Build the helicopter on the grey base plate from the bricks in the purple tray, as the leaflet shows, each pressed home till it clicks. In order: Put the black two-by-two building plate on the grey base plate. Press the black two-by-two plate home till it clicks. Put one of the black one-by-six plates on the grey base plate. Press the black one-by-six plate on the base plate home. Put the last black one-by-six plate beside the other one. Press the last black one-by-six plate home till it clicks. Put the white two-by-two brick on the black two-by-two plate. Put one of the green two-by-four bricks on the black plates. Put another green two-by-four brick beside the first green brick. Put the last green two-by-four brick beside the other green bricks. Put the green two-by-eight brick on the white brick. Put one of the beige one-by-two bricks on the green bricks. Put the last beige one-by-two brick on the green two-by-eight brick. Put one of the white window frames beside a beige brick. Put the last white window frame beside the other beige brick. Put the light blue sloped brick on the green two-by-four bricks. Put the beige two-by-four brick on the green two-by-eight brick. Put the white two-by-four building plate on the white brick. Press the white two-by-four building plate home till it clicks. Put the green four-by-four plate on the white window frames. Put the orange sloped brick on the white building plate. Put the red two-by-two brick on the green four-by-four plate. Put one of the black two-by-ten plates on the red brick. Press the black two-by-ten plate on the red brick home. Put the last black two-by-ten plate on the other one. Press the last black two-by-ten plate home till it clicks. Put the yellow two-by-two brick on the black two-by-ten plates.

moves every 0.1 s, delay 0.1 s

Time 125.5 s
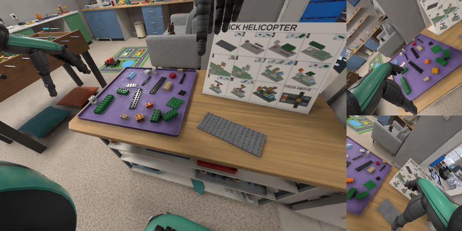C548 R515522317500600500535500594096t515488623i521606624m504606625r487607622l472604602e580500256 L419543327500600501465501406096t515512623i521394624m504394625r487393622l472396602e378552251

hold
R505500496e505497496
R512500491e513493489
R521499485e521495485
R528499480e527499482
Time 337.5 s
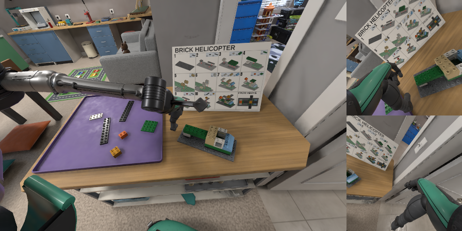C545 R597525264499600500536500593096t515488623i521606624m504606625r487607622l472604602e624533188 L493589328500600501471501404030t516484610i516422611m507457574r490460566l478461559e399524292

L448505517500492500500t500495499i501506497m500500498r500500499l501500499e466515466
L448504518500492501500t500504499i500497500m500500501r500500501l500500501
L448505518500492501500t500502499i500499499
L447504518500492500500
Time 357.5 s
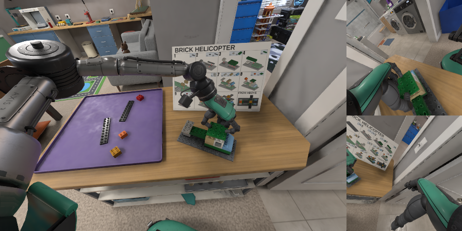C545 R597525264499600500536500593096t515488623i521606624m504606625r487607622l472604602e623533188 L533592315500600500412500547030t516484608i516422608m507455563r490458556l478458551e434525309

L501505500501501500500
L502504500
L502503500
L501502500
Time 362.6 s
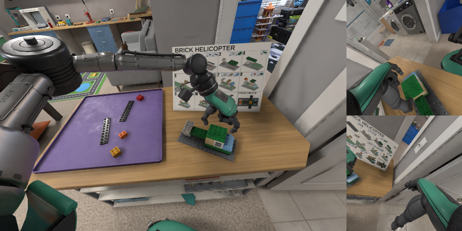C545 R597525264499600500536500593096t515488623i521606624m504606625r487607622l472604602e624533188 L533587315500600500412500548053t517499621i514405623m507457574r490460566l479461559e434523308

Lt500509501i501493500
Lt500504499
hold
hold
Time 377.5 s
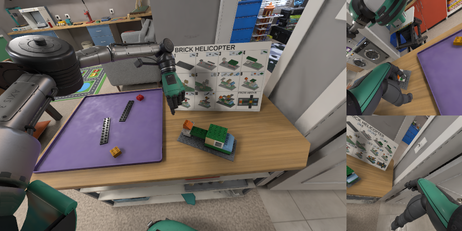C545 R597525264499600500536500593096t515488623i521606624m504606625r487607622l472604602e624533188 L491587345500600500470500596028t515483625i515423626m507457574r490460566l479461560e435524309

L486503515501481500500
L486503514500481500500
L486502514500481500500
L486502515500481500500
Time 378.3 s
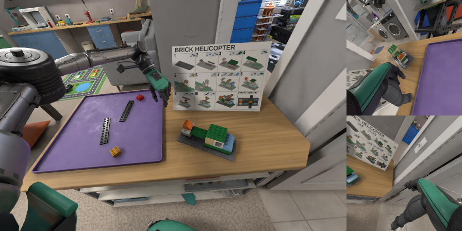C545 R597525264499600500536500593096t515488623i521606624m504606625r487607622l472604602e624533188 L478590358500600500422500562028t515483625i515423626m507457574r490460566l479461560e422527305

L485502515500481500500
L485502515501481500500
L486502514501481500500
L486502514500482500500e490499495
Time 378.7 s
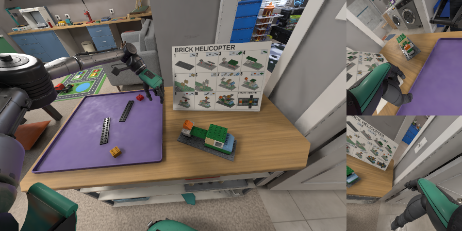C545 R597525264499600500536500593096t515488623i521606624m504606625r487607622l472604602e624533188 L472591364500600500409500541028t515483625i515423626m507457574r490460566l479461560e418528304

L486502515500482500500e491497494
L485502515501481500500
L485503514501481500500
L485503514500481500500
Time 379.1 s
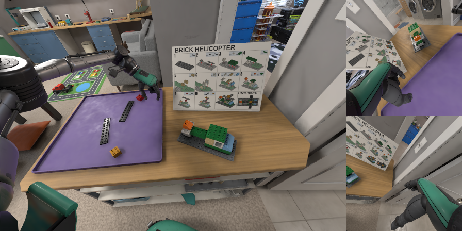C545 R597525264499600500536500593096t515488623i521606624m504606625r487607622l472604602e624533188 L465592371500600500401500510028t515483625i515423626m507457574r490460566l479461560e412528301

L486503515500481500500
L486503515501481500500
L486502514501482500500
L485502514500482500500
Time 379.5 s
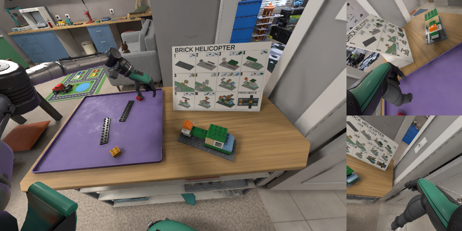C545 R597525264499600500536500593096t515488623i521606624m504606625r487607622l472604602e624533188 L459593377500600500402500482028t515483625i515423626m507457574r490460566l479461560e409529299

L486502515500481500500
L486503515501481500500
L486502515501481500500
L486502514500481501500
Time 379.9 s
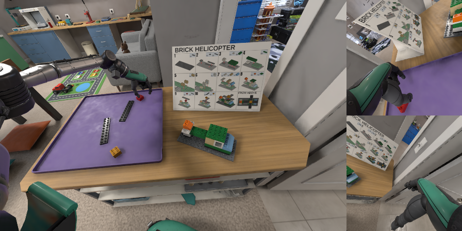C545 R597525264499600500536500593096t515488623i521606624m504606625r487607622l472604602e624533188 L453595383500600500409500459028t515483625i515423626m507457574r490460566l479461560e407529298

L486502514500481501500
L485503515501481500500
L485504515501482500500
L485505515501482500500
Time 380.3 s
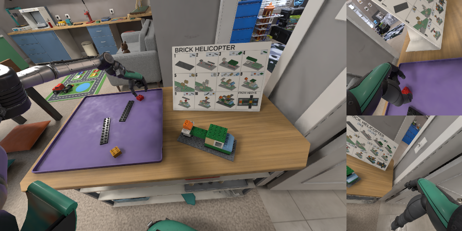C545 R597525264499600500536500593096t515488623i521606624m504606625r487607622l472604602e624533188 L447596390500600500424500435028t515483625i515423626m507457574r490460566l479461560e406529297

L487506514501482500500
L491508510500487501500
L495510505500493501500
L498507502
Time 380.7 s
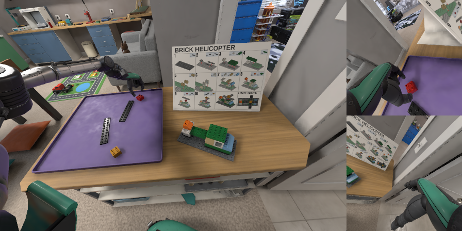C545 R597525264499600500536500593096t515488623i521606624m504606625r487607622l472604602e624533188 L442599394500600500440500420028t515483625i515423626m507457574r490460566l479461560e407529298

hold
hold
hold
L500504499500500499500
L501509500
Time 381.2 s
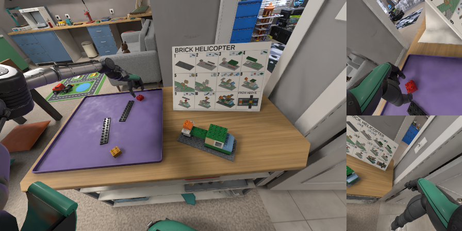C545 R597525264499600500536500593096t515488623i521606624m504606625r487607622l472604602e624533188 L442600395500600500441500419028t515483625i515423626m507457574r490460566l479461560e407530298

L500513500
L500513500501500499500
L500511499
L500507500
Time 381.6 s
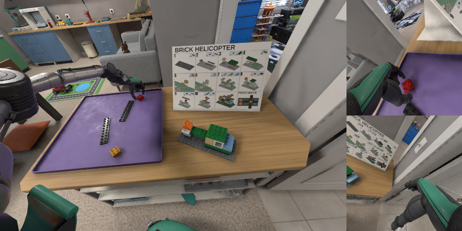C545 R597525264499600500536500593096t515488623i521606624m504606625r487607622l472604602e624533188 L442606395502600501441501419028t515483625i515423626m507457574r490460566l479461560e408532298

hold
hold
hold
Lt500494500i500506500
hold
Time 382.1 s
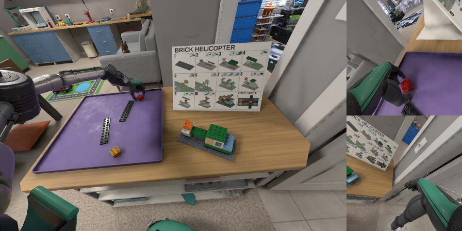C545 R597525264499600500536500593096t515488623i521606624m504606625r487607622l472604602e624533188 L442607395502600501441502419028t515483625i515423626m507457574r490460566l479461560e408533299

Lt500494500i500506500
Lt500495500i500506500
Lt500495500i500506500
Lt500494500i500506500
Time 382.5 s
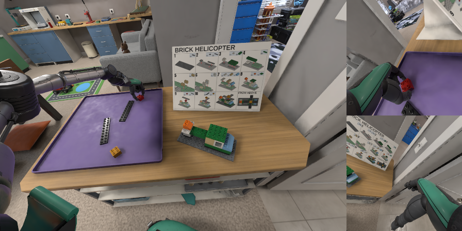C545 R597525264499600500536500593096t515488623i521606624m504606625r487607622l472604602e624533188 L442607395502600501441502419017t515476625i515431626m507457574r490460566l479461560e408533299

Lt500493498i500508498r500500499
Lt502479493i503521493m500500497r500500497l500500498
Lt504466486i506533485
Lt504462484i507536483m500500497r500500497l500500497
Lt504462484i507536483m500500497r500500497
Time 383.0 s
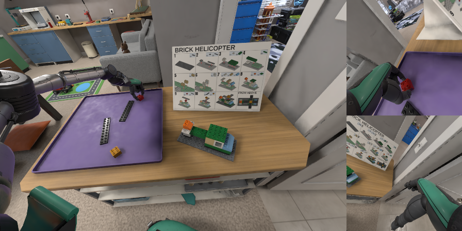C545 R597525264499600500536500593096t515488623i521606624m504606625r487607622l472604602e624533188 L442607395502600501441502419014t515474624i515434625m507457572r490460564l479460558e408533299

Lm500500497l501500498
Lm500500497r500500497l501499498
Lm500500497r500500497l501499498
hold
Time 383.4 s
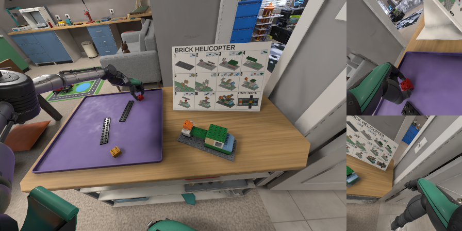C545 R597525264499600500536500593096t515488623i521606624m504606625r487607622l472604602e624533188 L442607395502600501441502419013t516473624i515434625m507457569r491460561l479460556e408533299

L500495499m500500497r500499497l500500498
L500486499500501500500
L503477494500503500500t503463484m500500497l500500498
L509473484499506500500
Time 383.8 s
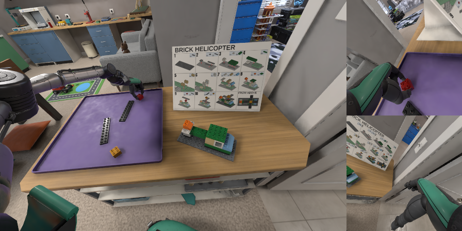C545 R597525264499600500536500593096t515488623i521606624m504606625r487607622l472604602e624533188 L442605395502600501441502419013t516473624i515434625m507456565r491459558l479460553e407532298

L515474473499510500500m500499498r499499499l500499499
L520478463500513500500
L524482456500516500500
L525485453499517500500m500499500r500499499l500499499
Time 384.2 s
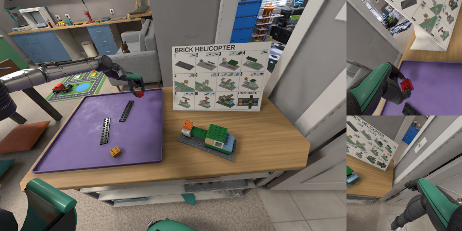C545 R597525264499600500536500593096t515488623i521606624m504606625r487607622l472604602e624533188 L448594384501600501431501428014t515473624i515434625m507456563r490458557l479459552e399528292

L526486452499518499500e483498483
L526486453499518499500e486498484
L528487454499517500500
L530488455499517500500
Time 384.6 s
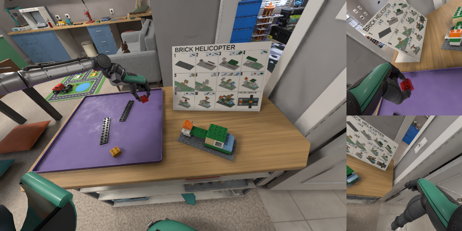C545 R597525264499600500536500593096t515488623i521606624m504606625r487607622l472604602e624533188 L460587362501600501413502450014t515473624i515434625m507455563r490458556l478458551e390527283

L533489456499518500500
L536489459499518500500
L539491462499518500500
L541493464499518500500e512490514
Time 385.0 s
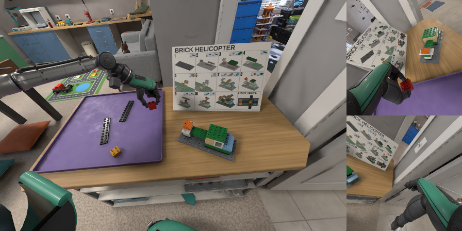C545 R597525264499600500536500593096t515488623i521606624m504606625r487607622l472604602e624533188 L473583346501600501404501471014t515473624i515434625m507455563r490458556l478458551e390527282

L543494467499518500500e517488517
L546495470500517499500e522488521
L548497473500517499500
L549498476500518500500
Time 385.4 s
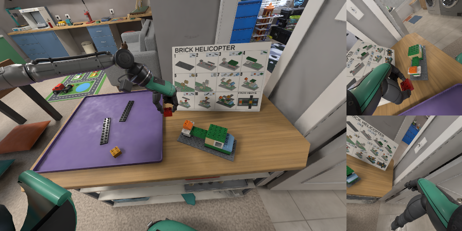C545 R597525264499600500536500593096t515488623i521606624m504606625r487607622l472604602e624533188 L491580332500600500400500497014t515473624i515434625m507455563r490458556l478458551e397523289

L549499479500518500500
L550500480500517499500e543493525
L549500481500517499500e544495522
L547501481500516499500e545498519
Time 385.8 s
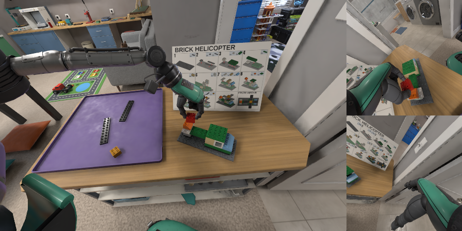C545 R597525264499600500536500593096t515488623i521606624m504606625r487607622l472604602e624533188 L513580322500600500403500523014t515473624i515434625m507455563r490458556l478458551e413519300

L542504483500514499500e541502515
L534507487500512499500e535505511
L522510492500508500500
L510512496
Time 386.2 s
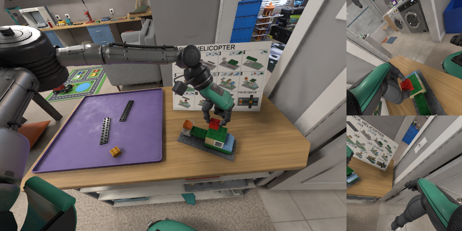C545 R597525264499600500536500593096t515488623i521606624m504606625r487607622l472604602e623533189 L531582315500600500410500544014t515473624i515434625m507455563r490458556l478458551e431519307

L502510498
L499505499
L499501500
hold
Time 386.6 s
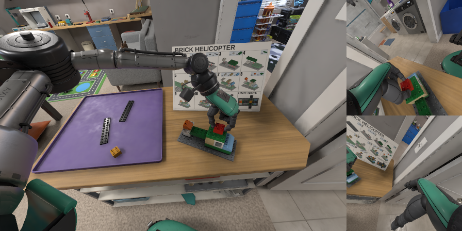C545 R597525264499600500536500593096t515488623i521606624m504606625r487607622l472604602e624533188 L534586314500600500411500546014t515473624i515434625m507455563r490458556l478458551e434521308

hold
hold
L498501500500499499500
L496503500501498499500
L497504501501498499500
